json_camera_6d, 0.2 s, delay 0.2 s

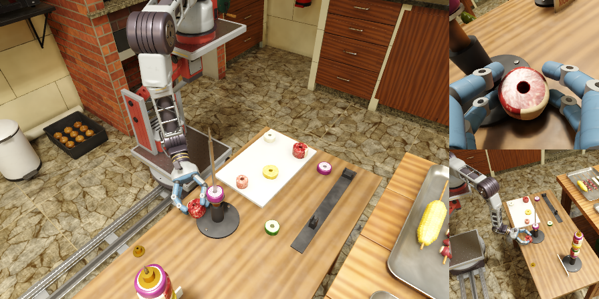R -96 180 971, 32 87 -39, -93 36 2, 40, tips 19 -29 146, 18 27 146, -18 34 147, -18 -33 147. Base. Camera 826, -4 -74 -68
{"arm": {"position": [-0.096, 0.180, 0.971], "rotation": [-0.157, -0.352, -0.923, -0.934, 0.356, 0.023], "gripper": 0.040, "thumb": [0.019, -0.029, 0.146], "index": [0.018, 0.027, 0.146], "middle": [-0.018, 0.034, 0.147], "ring": [-0.018, -0.033, 0.147]}, "base": [0.000, 0.000, 0.000]}

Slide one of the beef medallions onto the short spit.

{"arm": {"position": [-0.100, 0.144, 0.950], "rotation": [-0.158, -0.351, -0.923, -0.934, 0.356, 0.024], "gripper": 0.046, "thumb": [0.019, -0.031, 0.147], "index": [0.018, 0.031, 0.147], "middle": [-0.018, 0.030, 0.147], "ring": [-0.018, -0.029, 0.146]}, "base": [0.000, 0.000, 0.000]}
